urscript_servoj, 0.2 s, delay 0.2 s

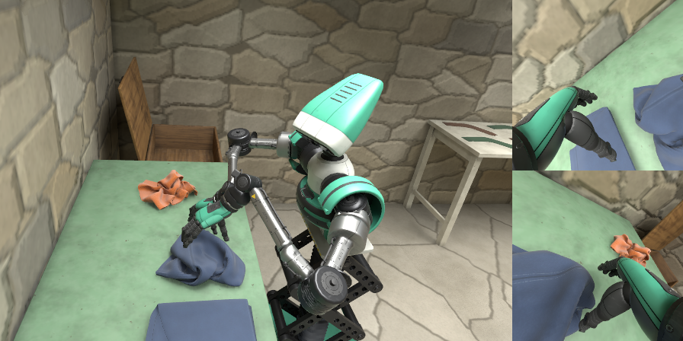R joints 89 34 -96 116 -134 106 -58, 463 -103 865, 2 -3 -100, 75 -66 3, 96, tips 15 -12 123, 21 106 124, 4 106 125, -13 107 122, -28 104 102. L joints 71 57 -43 127 59 -97 54, 475 191 1037, 0 0 -100, -100 0 0, 96, tips 15 12 123, 21 -106 124, 4 -106 125, -13 -107 122, -28 -104 102. Torso joints 228. Base. Camera 566 1079 1750, -21 -86 -47, -98 18 11
servoj([1.5470, 0.5914, -1.6700, 2.0321, -2.3404, 1.8534, -1.0108]) # right
rq_move(0) # right
set_thumb([0.015, -0.012, 0.123]) # right
set_index([0.021, 0.106, 0.124]) # right
set_middle([0.004, 0.106, 0.125]) # right
set_ring([-0.013, 0.107, 0.122]) # right
set_little([-0.028, 0.104, 0.102]) # right
servoj([1.2311, 0.9984, -0.7531, 2.2140, 1.0232, -1.6985, 0.9393]) # left
rq_move(0) # left
set_thumb([0.015, 0.012, 0.123]) # left
set_index([0.021, -0.106, 0.124]) # left
set_middle([0.004, -0.106, 0.125]) # left
set_ring([-0.013, -0.107, 0.122]) # left
set_little([-0.028, -0.104, 0.102]) # left
set_torso([0.228])
set_base([0.000, 0.000, 0.0000])

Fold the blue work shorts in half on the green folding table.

servoj([1.5838, 0.5602, -1.8193, 1.9818, -2.3831, 1.7533, -0.9468]) # right
set_base([0.000, 0.000, 0.0002])
